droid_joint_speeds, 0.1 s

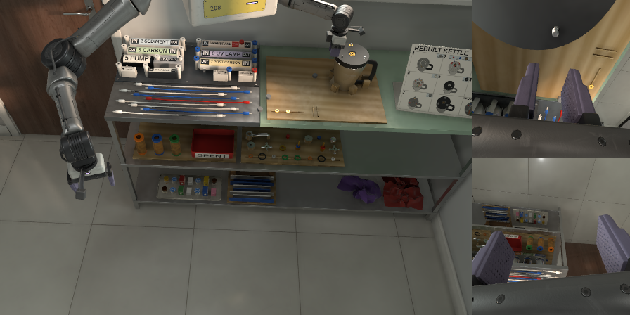R joints 33 62 -36 82 67 -87 8, 490 -539 365, 0 0 -100, 0 -100 0, 94. L joints -50 -5 57 120 37 -85 22, -44 491 232, 0 1 -100, 95 -30 -1, 28. Torso joints 694. Base. Camera 1278 -337 1456, -57 17 -80, 26 97 2

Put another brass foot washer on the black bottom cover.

[0.01, 0.00, 0.00, -0.01, 0.00, 0.00, 0.00, 0.00, 0.15, -0.38, -0.43, 0.14, -0.55, 0.17, 0.13, 0.70, 0.000, 0.000, 0.000, 0.00]
